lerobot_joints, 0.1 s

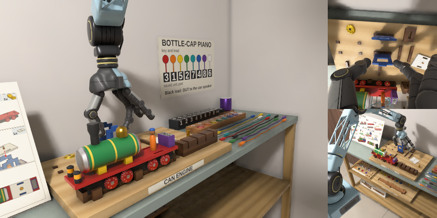R joints -26 58 -26 77 29 51 75, 850 149 111, 0 0 -100, 12 -99 0, 61, tips 0 -44 176, 30 125 157, 0 41 178, -30 124 157. Torso joints 595. Camera 229 402 280, 80 -57 -19, -59 -81 -6
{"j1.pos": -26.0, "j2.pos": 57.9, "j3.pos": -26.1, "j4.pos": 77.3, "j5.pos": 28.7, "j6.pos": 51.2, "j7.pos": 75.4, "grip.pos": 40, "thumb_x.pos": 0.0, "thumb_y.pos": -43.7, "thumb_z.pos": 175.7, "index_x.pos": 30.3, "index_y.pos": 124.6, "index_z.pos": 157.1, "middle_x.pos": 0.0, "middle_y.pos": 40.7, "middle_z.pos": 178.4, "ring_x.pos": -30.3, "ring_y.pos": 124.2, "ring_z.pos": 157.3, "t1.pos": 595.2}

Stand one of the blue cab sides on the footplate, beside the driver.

{"j1.pos": -25.9, "j2.pos": 57.9, "j3.pos": -26.1, "j4.pos": 77.3, "j5.pos": 28.7, "j6.pos": 51.2, "j7.pos": 75.4, "grip.pos": 27, "thumb_x.pos": 0.0, "thumb_y.pos": -38.8, "thumb_z.pos": 175.7, "index_x.pos": 30.3, "index_y.pos": 124.2, "index_z.pos": 157.2, "middle_x.pos": 0.0, "middle_y.pos": 35.4, "middle_z.pos": 178.4, "ring_x.pos": -30.3, "ring_y.pos": 124.1, "ring_z.pos": 157.4, "t1.pos": 595.3}
